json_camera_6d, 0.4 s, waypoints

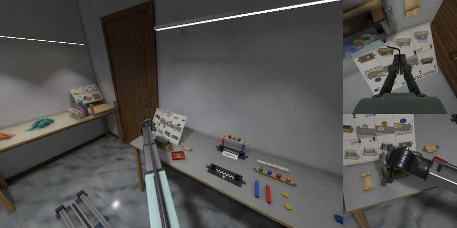R -159 153 1168, 22 37 90, -74 -54 40, 2. Camera 771, 0 -92 -40
{"arm": {"position": [-0.159, 0.153, 1.168], "rotation": [-0.635, 0.757, -0.153, -0.739, -0.539, 0.404], "gripper": 0.002}}

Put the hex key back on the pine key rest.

{"arm": {"position": [-0.192, 0.148, 1.198], "rotation": [0.204, 0.824, -0.528, -0.978, 0.190, -0.081], "gripper": 0.000}}
